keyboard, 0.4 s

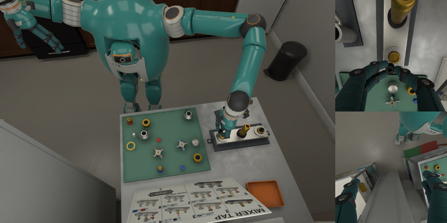R -484 489 572, 0 100 0, 99 0 -13, 126, tips 0 -75 146, 12 74 147, -12 74 147. L 232 782 354, -1 100 -1, 14 -1 -99, 11, tips 0 14 146, 12 -14 147, -12 -14 147. Base. Camera 877, -1 86 50, 100 1 0

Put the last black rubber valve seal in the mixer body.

L> d14 f5 s7 x11
